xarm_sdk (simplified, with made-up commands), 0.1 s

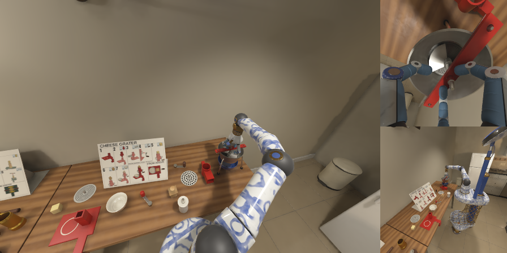R 412 -465 188, 3 -1 -100, 96 -27 4, 47, tips 0 -32 133, 28 15 132, -27 15 133. Base. Camera 15 108 823, 71 -42 -57, -51 -86 0
arm.set_servo_cartesian([412.1, -464.7, 188.3, 178.0, 0.3, 74.4])
arm.set_gripper_position(281)
arm.move_thumb(0.0, -32.4, 133.2)
arm.move_index(27.6, 14.8, 132.4)
arm.move_middle(-27.0, 14.7, 132.7)
base.move(0.0, 0.0, 0.0)

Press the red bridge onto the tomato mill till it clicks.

arm.set_servo_cartesian([413.6, -465.6, 181.9, 178.2, 0.3, 74.4])
arm.set_gripper_position(314)
arm.move_thumb(0.0, -32.3, 133.2)
arm.move_index(30.3, 19.3, 139.0)
arm.move_middle(-28.2, 19.2, 139.2)
